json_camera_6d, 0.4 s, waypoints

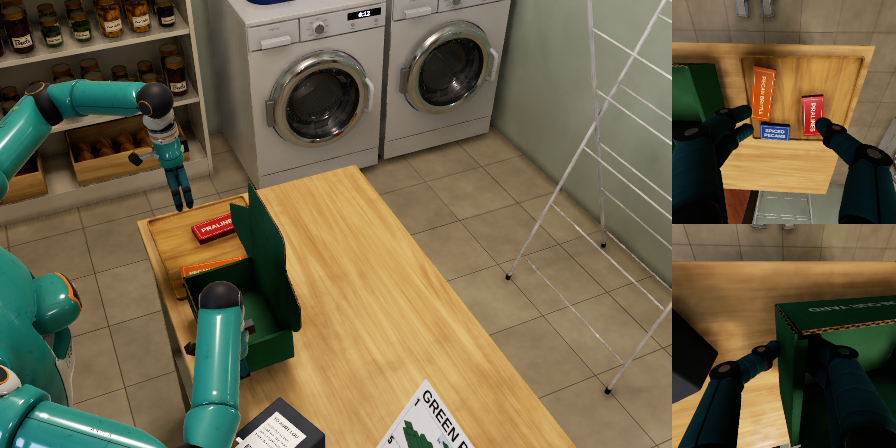R -190 271 1390, 2 60 80, -43 -72 54, 3, tips 0 -10 145, 12 10 146, -12 10 146. L -346 -69 1586, 7 76 64, -37 -58 73, 70, tips 0 44 146, 12 -43 147, -12 -42 147. Base. Camera 2044, 0 -76 -65
{"right": {"position": [-0.190, 0.271, 1.390], "rotation": [-0.903, 0.354, -0.244, -0.430, -0.721, 0.543], "gripper": 0.003, "thumb": [0.000, -0.010, 0.145], "index": [0.012, 0.010, 0.146], "middle": [-0.012, 0.010, 0.146]}, "left": {"position": [-0.346, -0.069, 1.586], "rotation": [-0.926, 0.289, -0.245, -0.372, -0.576, 0.728], "gripper": 0.070, "thumb": [0.000, 0.044, 0.146], "index": [0.012, -0.043, 0.147], "middle": [-0.012, -0.042, 0.147]}, "base": [0.000, 0.000, 0.000]}

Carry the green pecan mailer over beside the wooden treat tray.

{"right": {"position": [-0.190, 0.294, 1.411], "rotation": [-0.901, 0.360, -0.241, -0.433, -0.716, 0.547], "gripper": 0.000, "thumb": [0.000, 0.020, 0.125], "index": [0.012, -0.014, 0.133], "middle": [-0.012, -0.016, 0.131]}, "left": {"position": [-0.325, -0.059, 1.685], "rotation": [-0.881, 0.316, -0.353, -0.474, -0.571, 0.671], "gripper": 0.070, "thumb": [0.000, 0.044, 0.146], "index": [0.012, -0.043, 0.147], "middle": [-0.012, -0.043, 0.147]}, "base": [0.000, 0.000, 0.000]}
